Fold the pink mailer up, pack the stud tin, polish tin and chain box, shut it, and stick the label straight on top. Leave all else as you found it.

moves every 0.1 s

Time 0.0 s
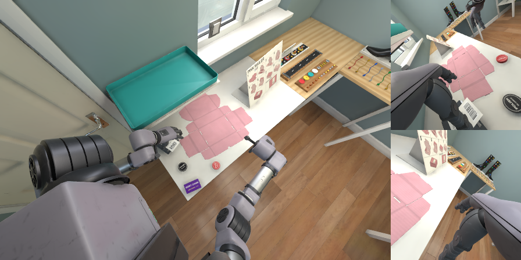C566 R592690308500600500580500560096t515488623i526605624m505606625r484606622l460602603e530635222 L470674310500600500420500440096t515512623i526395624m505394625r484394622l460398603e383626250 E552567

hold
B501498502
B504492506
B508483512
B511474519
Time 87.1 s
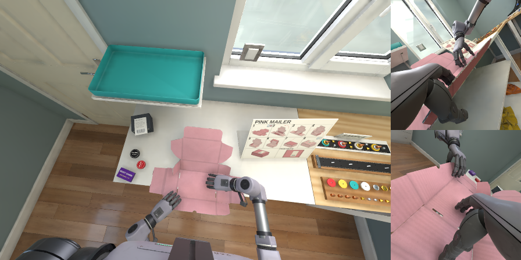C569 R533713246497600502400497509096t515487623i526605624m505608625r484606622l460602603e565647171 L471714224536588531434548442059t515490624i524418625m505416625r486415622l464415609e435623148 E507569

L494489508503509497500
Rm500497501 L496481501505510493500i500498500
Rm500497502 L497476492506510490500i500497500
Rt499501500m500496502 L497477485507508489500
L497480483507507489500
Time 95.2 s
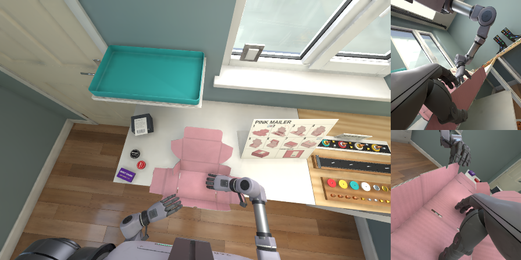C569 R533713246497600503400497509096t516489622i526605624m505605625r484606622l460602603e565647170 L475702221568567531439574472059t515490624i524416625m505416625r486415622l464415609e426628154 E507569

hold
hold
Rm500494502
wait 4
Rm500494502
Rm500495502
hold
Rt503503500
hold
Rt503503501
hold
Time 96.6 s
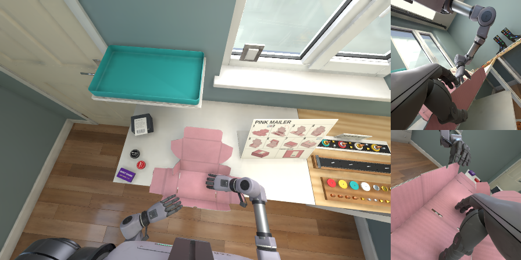C569 R533713246497600503400497509096t515489622i526605624m505606625r484606622l460602603e565647170 L475702221568567530439574472059t515490624i524416625m505416625r486415622l464415609e426628154 E507569

hold
Rm500495502
hold
hold
Rm500496502
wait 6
Rt503503501
hold
Rm500496502
hold
hold
Rm500497502 L495503503500496501500
L491506507499491501500t500504500i500496500m500496500r500497500l499497500
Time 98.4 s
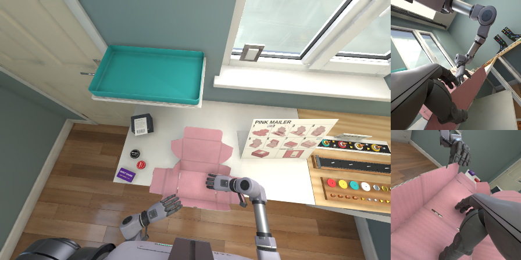C569 R533713246498600503400497509096t515490623i526605624m505606625r484606622l460602603e565647170 L474703222567567532439574471059t515490624i524416625m505416625r486415622l464415609e427628154 E507569

L487508512499487502500t500507500i501493500m500493500r499493500l499494499
Rt503502500 L484507517499485502500t500510500i501490500m500490500r499490500l498492498
L485500522499488502500t500511500i501489500m500489500r499489500l498492497
L490492525500494501500t500509500i501492500m500491500r499492500l499493497
L497488527500501501500l499497499
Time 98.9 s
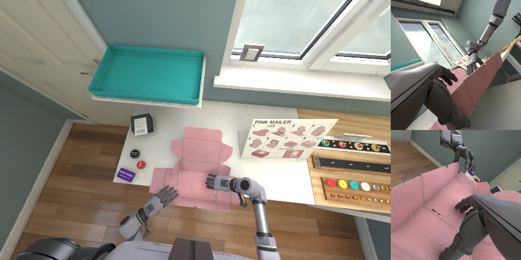C569 R533713246498600503400497509096t515490622i526605624m505607625r484606622l460602603e565647170 L467704233557569544445572458086t514504624i525402625m505403625r485402622l462405606e427628154 E507569

L505488527500506500500l500498499
L512490522500512500500
L516491517500517500500
L518493511500518500500t499498501
L518495506500518500500
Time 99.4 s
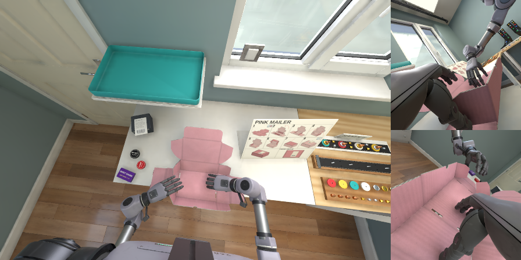C569 R533713246498600503400497509096t515489622i526605624m505606625r484606622l460602603e565647170 L474698244565570529436572472092t515508624i525401625m505401625r485401622l462406607e423635164 E507569

L518496501500519500500t500497501
L518497498500519499500t500496501
L518498496500518499500
L519499494500518500500t500496501
L518500490500519500500
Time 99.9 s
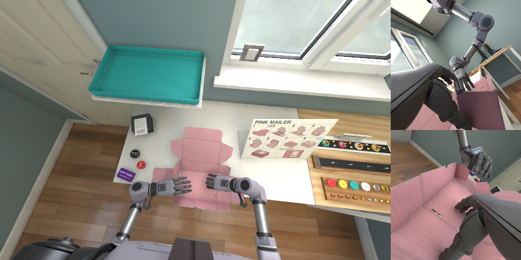C569 R533713246498600503400497509096t515489622i526605624m505606625r484606622l460602603e565647170 L485697242571570506430572495090t515506625i525401625m505401625r485401622l462406607e425643175 E507569

L516501488499518500500
L512502489499515500500
L508502491499511500500
L504501495500506499500
hold
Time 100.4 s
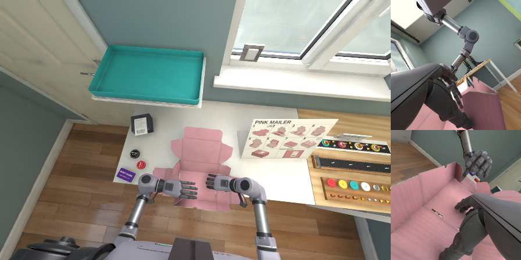C569 R533713246498600503400497509096t515490622i526605624m505607625r484606622l460602603e565647170 L491697237571570488431572512089t515505625i525401625m505401625r485401622l462406607e430646181 E507569

L495499501500496500500t500499500
L490499504500491500500
L484499506499487500500t501500499
L481498508500484500500t501501499
Rm500496501 L479499506500483500500t501502499
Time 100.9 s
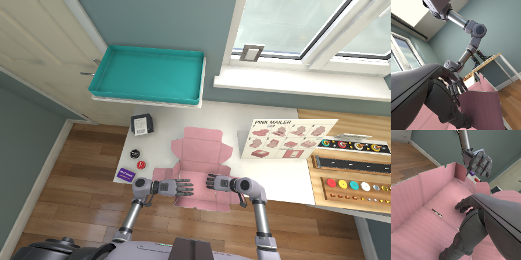C569 R533713246497600503400497509096t515490622i526605624m505607625r484606622l460602603e565647170 L485697241572570501430572499088t515504624i525401625m505401625r485401622l462406607e425643176 E507569

L479500503500482500500
L478501501500482500500t500501500
L476501497500482500500
Rt504502501m500496502 L468497491500484500500
L460492485501487501500
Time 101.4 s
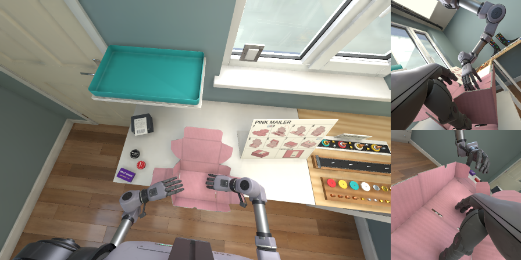C569 R533713246498600502400498509096t515490622i526605624m505607625r484606622l460602603e565647170 L472696241569569523435572477090t515506624i525401625m505401625r485401622l462406607e418635165 E507569

L456494481501492500500
L455501479501496499500
L455511479501499498500
L457521480501502498500
L469534490501504499500
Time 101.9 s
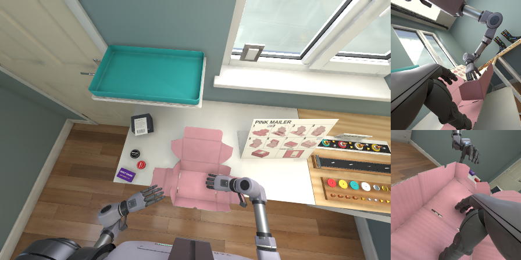C569 R533713246498600503400497509096t515489623i526605624m505606625r484606622l460602603e565647170 L448699231568567528438574474090t515506624i525401625m505401625r485401622l462406607e404627163 E507569

Rm500497502 L480542502500505500500
L496530515500504500500
L505515523
L508504522499501501500
L507500517
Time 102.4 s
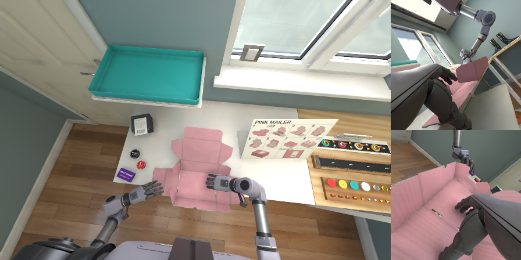C569 R533713246498600503400498509096t516490623i526605624m505606625r484606622l460602603e565647170 L446712239570567525437574478090t515506624i525401625m505401625r485401622l462406607e408638177 E507569

L503499508
Rm500497502 L501500502
Rt502502500 Lt499499501
hold
Rt501502500 Lt499498501
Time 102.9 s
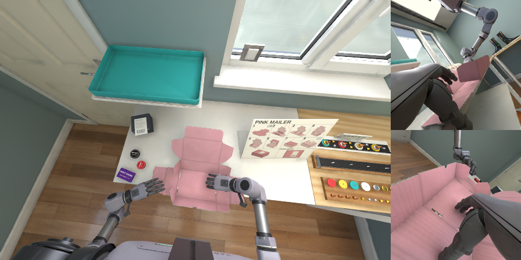C569 R533713246498600503401497510096t517490622i526605624m505606625r484606622l460602603e565647170 L447712241570567524437574478092t516508624i525401625m505401625r485401622l462406607e408638178 E507569

Rt501502501 Lt498496501
hold
hold
Rt501503501 L500491500t498496500
L501480500
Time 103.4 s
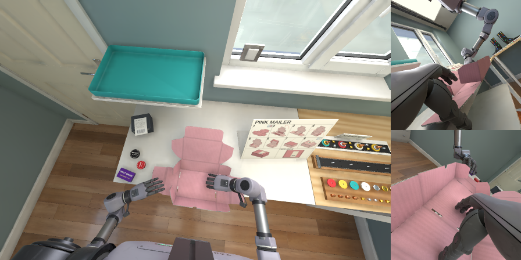C569 R533713246498600503401497510096t516490623i526605624m505606625r484606622l460602603e565647170 L447709241570567524437574477089t515505625i525401625m505401625r485401622l462406607e407638177 E507569

Rt500502500 L502470499
Rt500503501m500498502 L503464499
L507461498
L511462498t499500500
L517465497
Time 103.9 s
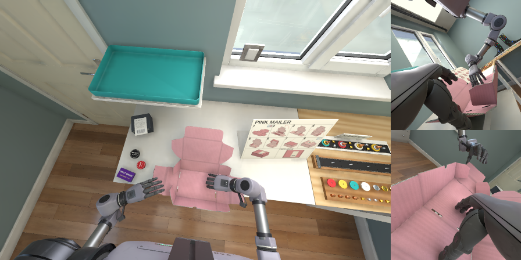C569 R533713246498600503401497510096t516490623i526605624m505606626r484606622l460602603e565647170 L451689241570568524436574478089t515504624i525401625m505401625r485401622l462406607e400627167 E507569

Rt500502500m500498501 L522469497t499500500
L526472496
L528473496
L531478496t500499501
Rt499502500 L534483495t501499501
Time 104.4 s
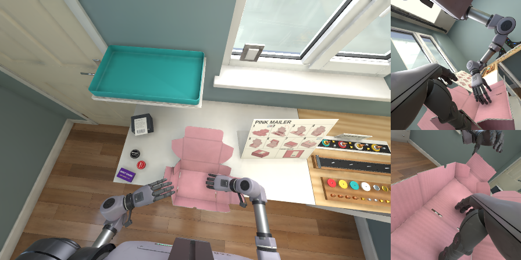C569 R533713246498600503401497510096t516490623i526605624m505606625r484606622l460602603e565647170 L467675239570568524436574478091t513507624i525401625m505401625r485401622l462406607e404622159 E507569

L536489494
L537495495
L531498496t502497500
L523499497
L511499498
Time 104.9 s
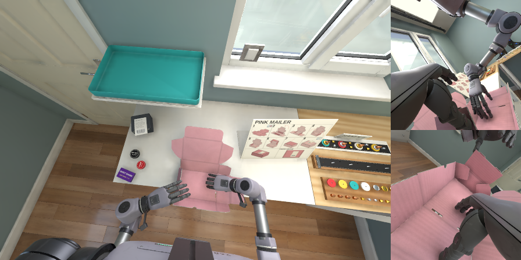C569 R533713246498600503401498511096t516490622i526605624m505607625r484606622l460602603e565647170 L483673237570567525436574478090t515506624i525401625m505401625r485401622l462405607e423626153 E507569

Rm500497502 L501500499
L488500500
L475501501t501498501
L461505503
L453510504t501499501
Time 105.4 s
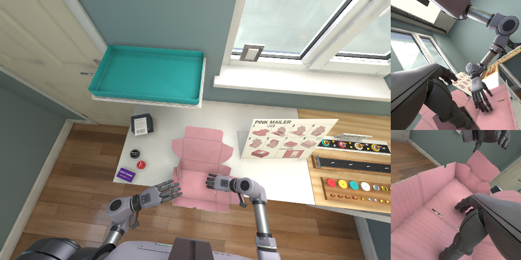C569 R533713246498600503401497511096t516490622i526605624m505607625r484606622l460602603e565647170 L471674239570567524437574478089t515504625i525401625m505401625r485401622l462405607e412624156 E507569

Rt499502501m500496502 L452518503500499500500t501500500
R500510496 L454525500500497500500
R501507497 L459530492500491500500t500501499
R502502497m500497501 L463533484499486501500
R502493498499500499500 L466530480497483501500
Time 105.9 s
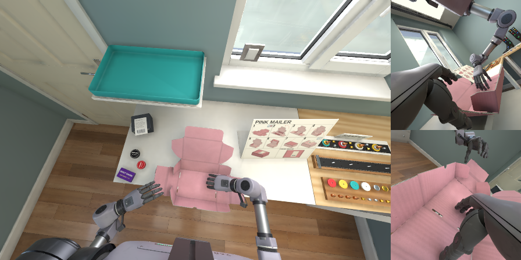C569 R533712246498600502401498511096t515491623i526605624m505605626r484606622l460602603e565647170 L449688235566567534441574468089t516505624i525401625m505401625r485401622l462405607e400620159 E507569

R502483501499501500500 L468525483496482500500t499501500
R503474505499504502500t500497500m500501499 L469522487495482500500
R506471506497509503500t500496500m500503499 L470521492495482499500
R507479505496513505500 L472518506495483498500
R508487506496515506500 L474514521495483497500
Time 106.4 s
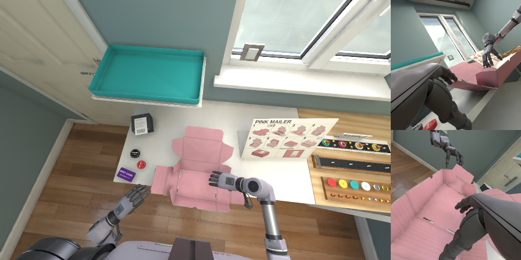C569 R536700248492600498404493526096t515488623i526605624m505606625r484606622l460602603e572645169 L432698234555569547458572445090t515506624i525401625m505401625r485401622l462405607e403619156 E507569

R508493507496516506500 L475512530495483497500
R507496507495516506500 L476511531495483496500
R507497506495516506500 L480509525496486497500
R508496506496515506500 L485507518497489498500
R508496506496515506500 L492504510
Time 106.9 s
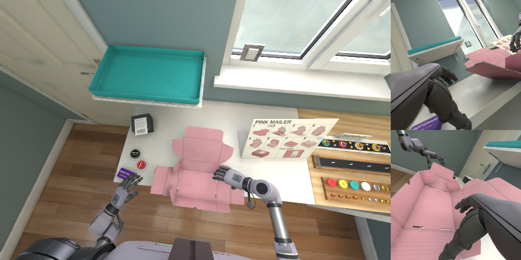C569 R539697251479598493417486554096t515488623i526605624m505606625r484606622l460602603e580642167 L421703247547569555478570432090t515506624i525401625m505401625r485401622l462405607e404624161 E507569

R508497506496516505500
R507497506496516505500
R507496505496515506500
R508496506496516506500 L500501500
R508497506496516506500
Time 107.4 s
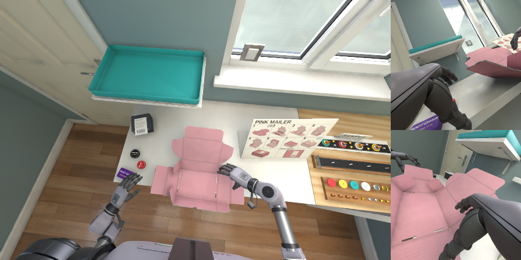C569 R543695255466594494439484578096t515488623i526605624m505606625r484606622l460602603e585638165 L421703247547569555478569432090t515506624i525401625m505401625r485401622l462405607e404625161 E507569

R507496506496515506500
R507496505496515505500
R506497504497513504500
R504498503498509504500
R502499502499505502500
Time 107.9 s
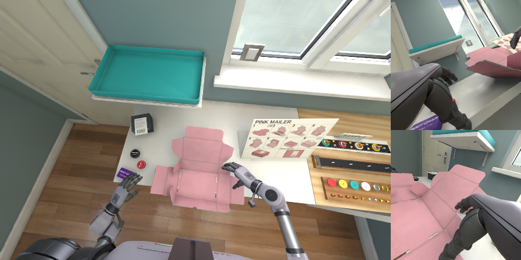C569 R546693257457590497460484590096t515488623i526605624m505606625r484606622l460602603e587636162 L421703247547569555478569432090t515506624i525401625m505401625r485401622l462405607e404625161 E507569

hold
hold
R500500500500500500500
hold
L500500501
L500500502
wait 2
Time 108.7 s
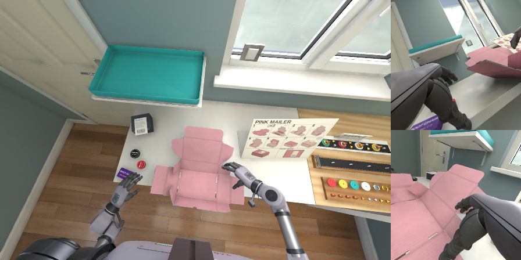C569 R546693257457590497461484591096t515488623i526605624m505606625r484606622l460602603e588636162 L421703248547569555478569432090t515506624i525401625m505401625r485401622l462405607e404625161 E507569

hold
B497497502
B489488508
B478477515
B469468521
L502501497500499500500 B465463524
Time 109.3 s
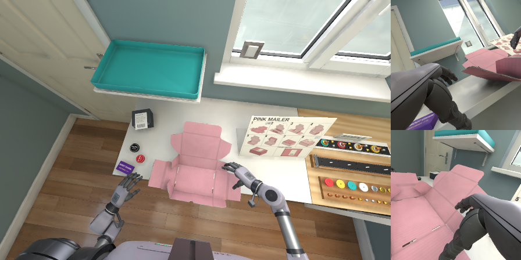C568 R548691258457590497461484591096t515488623i526605624m505606625r484606622l460602603e590634163 L423701248547569555478569432090t515506624i525401625m505401625r485401622l462405607e407623161 E507569

B467465523
R500500501 B474471519
B483482512
hold
hold
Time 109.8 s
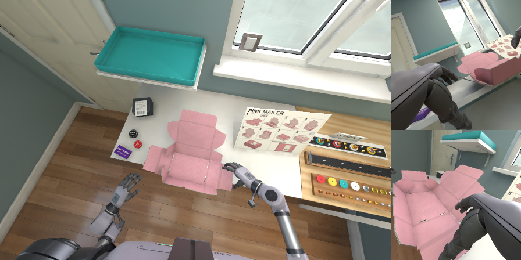C569 R551693254457590497461485591096t515488623i526605624m505606625r484606622l460602603e591635159 L426703245546569555478569432090t515506624i525401625m505401625r485401622l462405607e408624159 E507569

hold
hold
hold
hold
R503504507500504500500 L502503509496498500500
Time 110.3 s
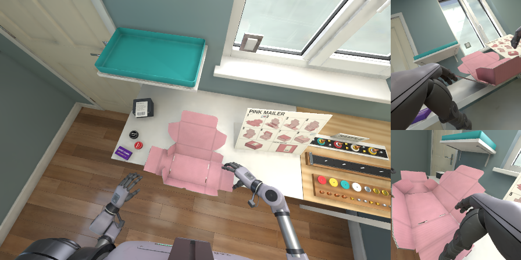C569 R547692256457590497461484591096t515488623i526605624m505606625r484606622l460602603e588635160 L422702247546569555478570432090t515506624i525401625m505401625r485401622l462405607e405624160 E507569

R507508514499509500500 L504506517493496500500t500504500i500496500m500496500r500496500l499495498
R510511521499513500500 L504507520492495500500t500507499i501493499m500493500r499493500l499494497
R512514526499516499500 L504508520491495500500l499493497
R510516526499517499500 L504508519491495501500
R506516525499517499500 L504506519492496501500
